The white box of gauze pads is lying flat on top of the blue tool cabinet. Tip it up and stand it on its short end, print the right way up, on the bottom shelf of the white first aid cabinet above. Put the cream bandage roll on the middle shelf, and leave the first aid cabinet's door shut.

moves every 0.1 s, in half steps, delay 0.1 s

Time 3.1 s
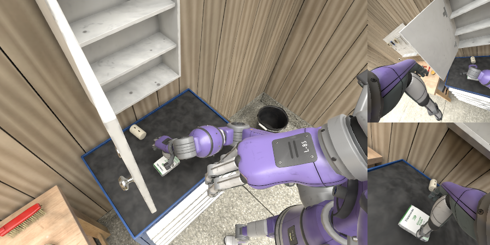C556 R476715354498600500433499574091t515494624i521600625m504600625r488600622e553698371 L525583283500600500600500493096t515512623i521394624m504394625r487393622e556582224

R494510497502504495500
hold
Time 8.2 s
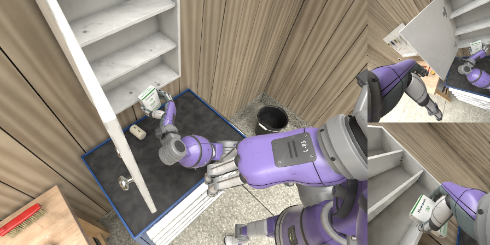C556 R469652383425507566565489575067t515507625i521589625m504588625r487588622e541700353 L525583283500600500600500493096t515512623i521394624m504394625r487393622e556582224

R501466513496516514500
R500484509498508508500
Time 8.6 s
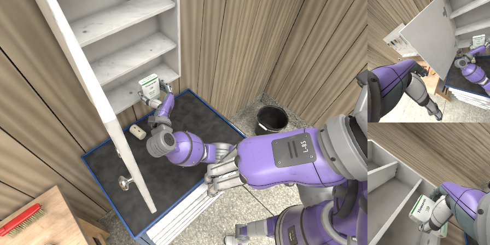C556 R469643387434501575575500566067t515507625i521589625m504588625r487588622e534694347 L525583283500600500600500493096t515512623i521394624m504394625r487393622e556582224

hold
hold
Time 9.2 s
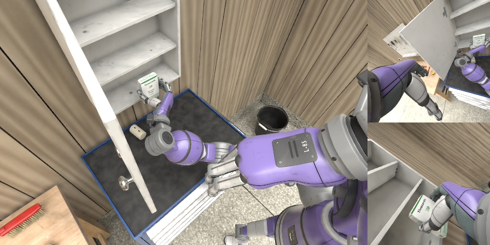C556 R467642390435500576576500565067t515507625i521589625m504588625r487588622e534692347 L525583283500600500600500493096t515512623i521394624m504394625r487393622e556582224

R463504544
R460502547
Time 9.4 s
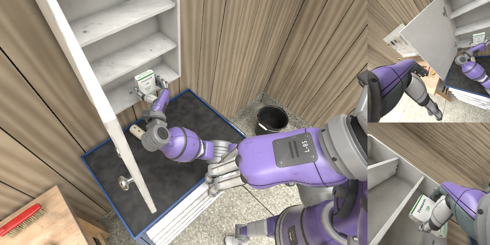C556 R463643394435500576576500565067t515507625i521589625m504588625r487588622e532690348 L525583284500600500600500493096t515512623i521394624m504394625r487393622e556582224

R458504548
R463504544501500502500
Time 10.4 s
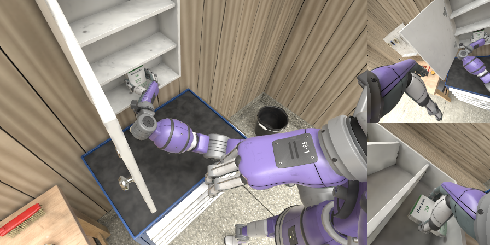C556 R454646405435499576576500565067t516506625i521588625m504588625r488588622e530684350 L525583283500600500600500493096t515512623i521394624m504394625r487393622e556582224

R501506502
hold
Rt499511500i499496501m500497500r500498500
R501506502t500504500i500499500m500499500r500499500
R502506499t500499500i500501500m500501500r500501500
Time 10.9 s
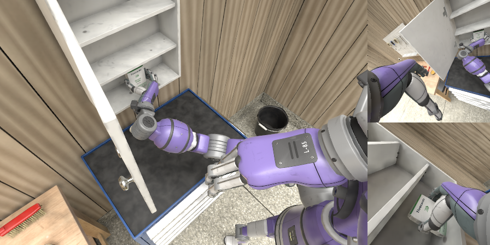C556 R454646405435499576576500565067t517506625i521588626m504588625r488588622e530684350 L525583283500600500600500493096t515512623i521394624m504394625r487393622e556582224

Rt499499500i500501500m500502500r500502500
Rt499499500i500502500m500502500r500502500
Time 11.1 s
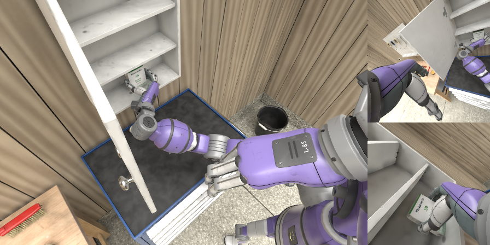C556 R454647405435500576576500565070t517504625i521589626m504589625r488589622e530684350 L525583283500600500600500493096t515512623i521394624m504394625r487393622e556582224

Rt499498500i500503500m500503500r500503500
Rt499494500i500505500m500505500r500506500
Rt499494500i500506500m500506500r500506500
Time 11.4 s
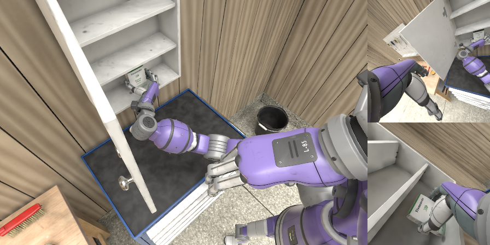C556 R454647405435500576576500565072t517503625i521591626m504591625r488591622e530684350 L525583283500600500600500493096t515512623i521394624m504394625r487393622e556582224

hold
R502500499r500502500
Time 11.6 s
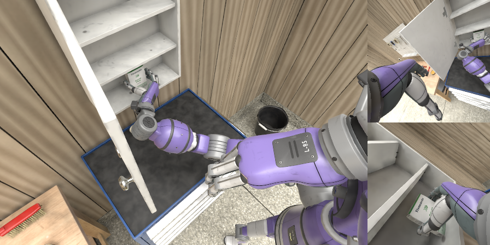C556 R454647404435500576576500565081t516499625i522595626m504595625r487595622e530684350 L525583283500600500600500493096t515512623i521394624m504394625r487393622e556582224

R504500495
R513498486
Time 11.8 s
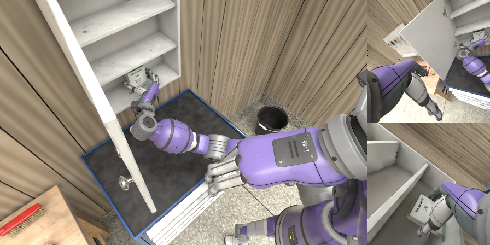C556 R454647404435500576576500565084t516497625i522597626m504597625r487596622e530684350 L525583284500600500600500493096t515512623i521394624m504394625r487393622e556582224

R524496473t499497500i499503500m500503500r500503500
R536496457
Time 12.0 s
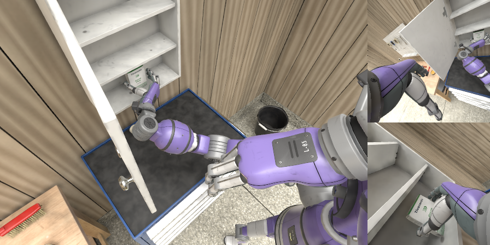C556 R455647403435500576576500565084t516497625i522597626m504597625r487597622e531686350 L525583284500600500600500493096t515512623i521394624m504394625r487393622e556582224

R545498445502500499500
R546502442507498492500
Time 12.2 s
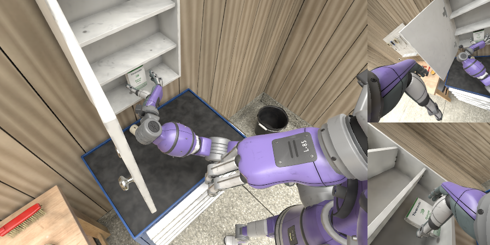C556 R459646399435500576576500565089t515495625i521599626m504599625r487599622e532689349 L525583284500600500600500493096t515512623i521394624m504394625r487393622e556582224

R540510448512496484500e530540509
R525522463520494475500
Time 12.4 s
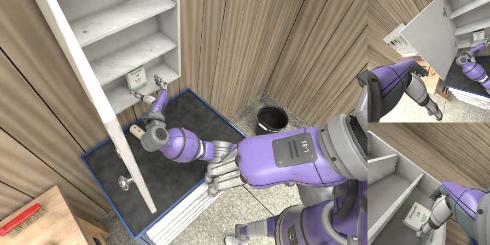C556 R464646392434500575575497566090t515494625i521600626m504599625r487600622e535694348 L525583283500600500600500493096t515512623i521394624m504394625r487393622e556582224

R511532478528490468500t500502500i500498500m500497500r500498500
R501540486532488464500t500508500i500493500m500492500r500492500
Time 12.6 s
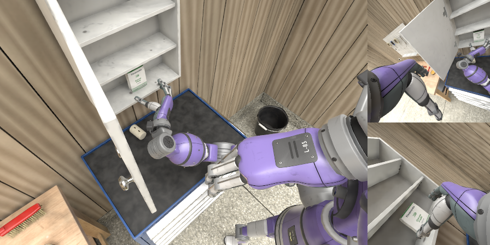C556 R468648388432501573573485567090t515494625i521600626m504599625r487600622e539698350 L525583283500600500600500493096t515512623i521394624m504394625r487393622e556582224

R499542489535488460500t500511500i500489500m500489500r500489500
R497542490537488459500t500502500i501500500m500499500r500496500
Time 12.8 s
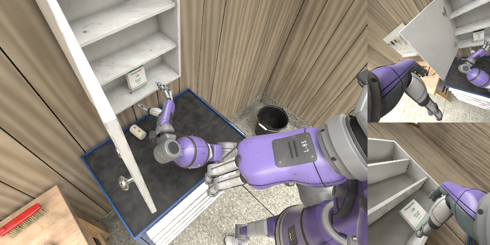C556 R468653386429501570566468568084t515497625i521596626m504596625r487597622e544702354 L525583284500600500600500493096t515512623i521394624m504394625r487393622e556582224

R497540490535488460500t500507500i500497500m500498500r500497500
R497540490535488460500t500502500m500497500
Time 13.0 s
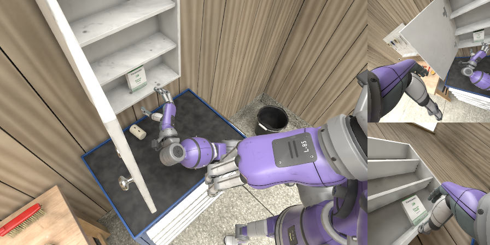C556 R467659384425504567554444563075t515502625i521593626m504592625r487591622e553706361 L525583283500600500600500493096t515512623i521394624m504394625r487393622e556582224

R497542490537488459500i500498500r500498500e552500553
R497542490537488459500t500498500i500502500m499500500
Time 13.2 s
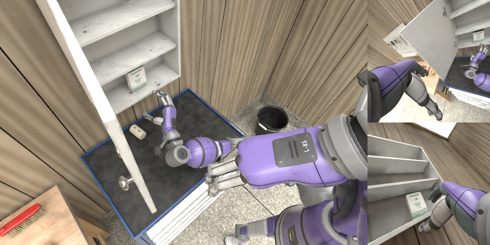C556 R467662383424506565545433559070t515506625i521590626m504590625r487590622e556707364 L525583283500600500600500493096t515512623i521394624m504394625r487393622e556582224

R495538491535488460500t500504500i500499500m500499500
R493540492537486459500t500500499i500500499
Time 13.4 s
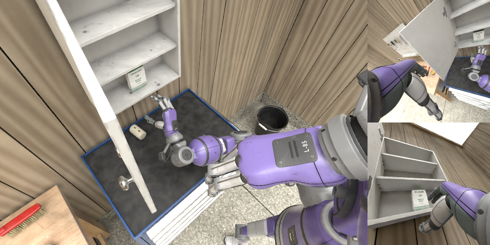C556 R467666382422509562531419550070t515505625i521591626m504589625r487589622e562706370 L525583284500600500600500493096t515512623i521394624m504394625r487393622e556582224

R494538494535486460500i500497500m500499500
R494538494535488460500t500502500i500499500m500499500
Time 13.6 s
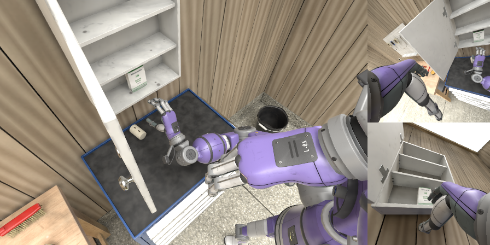C556 R466671381421512560515409539067t515507625i521590626m504588625r487589622e567705375 L525583283500600500600500493096t515512623i521394624m504394625r487393622e556582224

R494538494536486457500t500499500i500498500m500501500
R493540495536486457500m500501500e532460546
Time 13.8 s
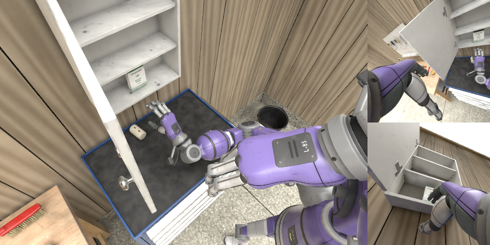C556 R465676380420518558495403523066t515507624i521589626m504588625r487589622e573701382 L525583284500600500600500493096t515512623i521394624m504394625r487393622e556582224

R492540498534486458500m500501500
R490540499532486459500m500499500
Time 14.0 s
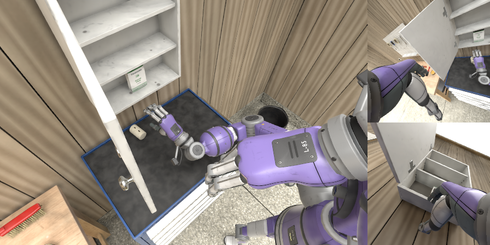C556 R464680380420522557482402512067t515506624i521588625m504589625r487589622e575698384 L525583283500600500600500493096t515512623i521394624m504394625r487393622e556582224

R490542499533484456500m500499500
R489542501534484458500
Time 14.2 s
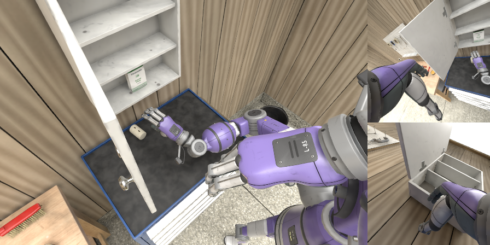C556 R463685379421527556467406499068t515505624i521588625m504589625r487589622e577694388 L525583284500600500600500493096t515512623i521394624m504394625r487393622e556582224

R488542502534482458500
R488544502531482457500
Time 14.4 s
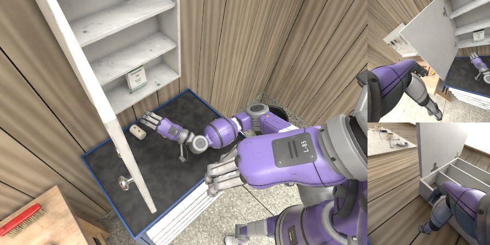C556 R462691380423533555450416481067t515505624i521588625m504588625r487589622e579688393 L525583283500600500600500493096t515512623i521394624m504394625r487393622e556582224

R487546505533482456500
R488548507531482457500
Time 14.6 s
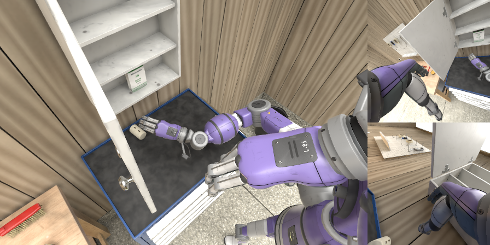C556 R461695380425537554441425470067t515505624i521588625m504588625r487589622e579685394 L525583284500600500600500493096t515512623i521394624m504394625r487393622e556582224

R486550508530480458500
R487554510530478458500
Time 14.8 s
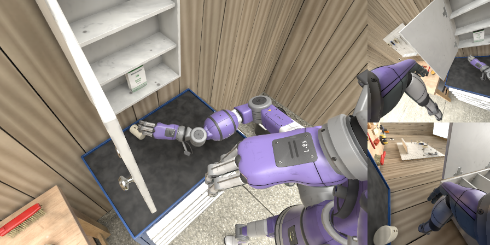C556 R460700380427542554433439458067t515505624i521588625m504588625r487589622e579682395 L525583283500600500600500493096t515512623i521394624m504394625r487393622e556582224

R486556512532476459500
R486560512530476460500
